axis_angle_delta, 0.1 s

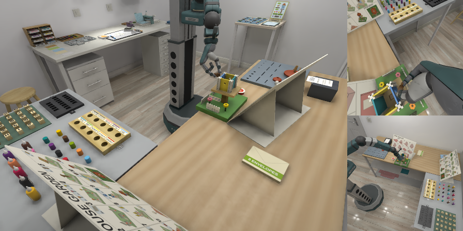R 517 -561 972, 75 -4 -66, -59 -48 -65, 6, tips 16 31 124, 16 60 126, 7 44 67. Base. Camera 877 -1315 1357, -50 60 -62, 78 63 -2

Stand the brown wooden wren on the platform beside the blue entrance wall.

position: -0.1 -0.1 -2.4; rotation: -0.53 0.70 -0.48 0.2; gripper: 0.0; thumb: 0.1 0.7 -0.2; index: 0.1 -0.7 -0.2; middle: 0.0 0.0 0.0
base: 0.0 0.0 0.0
